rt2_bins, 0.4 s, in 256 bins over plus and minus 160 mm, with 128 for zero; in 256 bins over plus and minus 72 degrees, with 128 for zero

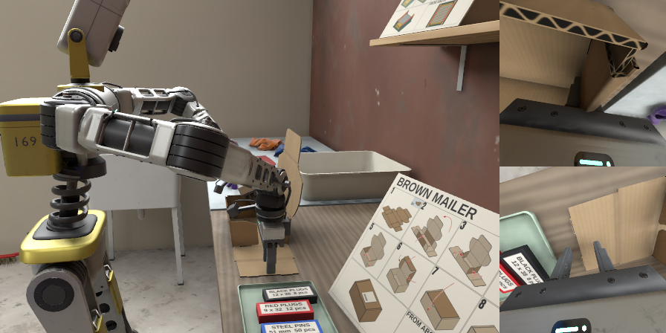R 453 -184 34, 2 12 -99, 10 99 12, 40. L 513 194 24, 42 -3 -91, 10 99 2, 9. Base. Camera 227 -1050 484, 20 95 -23, 98 -20 0

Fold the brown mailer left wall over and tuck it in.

0 128 128 128 128 128 128 161 128 128 117 128 128 128 235 128 128 128
